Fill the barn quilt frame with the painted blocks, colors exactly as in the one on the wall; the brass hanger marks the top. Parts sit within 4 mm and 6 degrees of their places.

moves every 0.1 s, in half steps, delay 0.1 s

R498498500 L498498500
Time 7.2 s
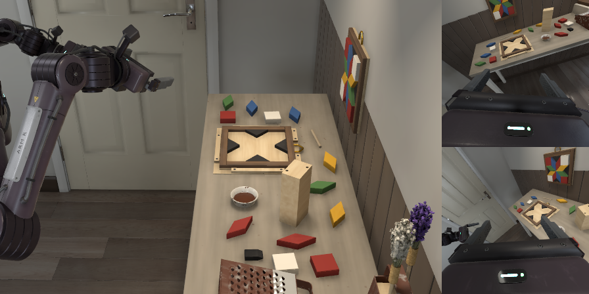C532 R455620527538535586579536451110e402647422 L402670625588545488473529408110e270659622

B502501499
B506505495
B512511491
B519517486
B525521482
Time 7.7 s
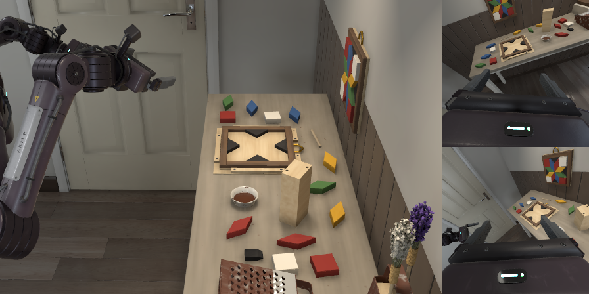C532 R458620530540535585578536448110e402647426 L408669629588545485470529409110e275659630

B530525478
B534529475
B539533471
B543536468
B546538466
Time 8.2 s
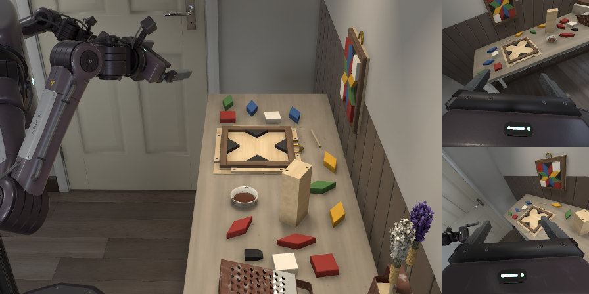C532 R468620540548535580572536441110e402647443 L428670644586545476461529413110e297659659

B549540464
B552542463
R498500500 B553543462
B553544461
L498500500 B553543461
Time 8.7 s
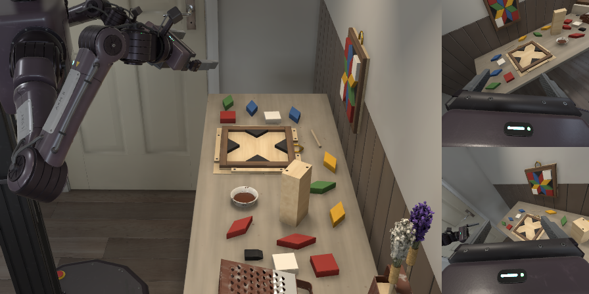C532 R488620555561535571562536430110e406647467 L465670664581545463447529420110e334659696

B552543462
B550541464
B548539465
B545537467
B540534470
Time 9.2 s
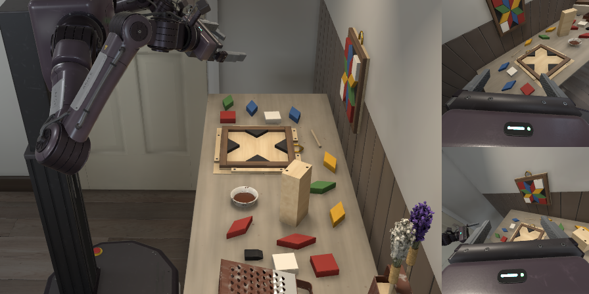C532 R504620564569535563552536423110e413647489 L495670675576545453438529427110e373659726

B536530473
B532526477
B526523480
B520518484
B515513489
